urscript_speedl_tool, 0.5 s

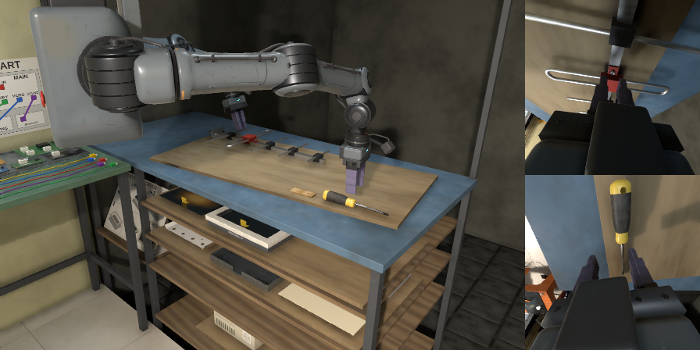R 259 476 1091, 1 100 1, 49 -2 87, 52. L -94 482 1735, 26 94 -22, 65 0 76, 18. Base. Camera 568, 0 38 93, 100 0 0

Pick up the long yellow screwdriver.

speedl(in_tool([0.032, 0.034, 0.004, 0.02, 0.00, 0.14]), a=5) # right
rq_move(113) # right
speedl(in_tool([0.000, 0.000, 0.000, 0.00, 0.00, 0.00]), a=5) # left
rq_move(205) # left
set_base([0.000, 0.000, 0.000])
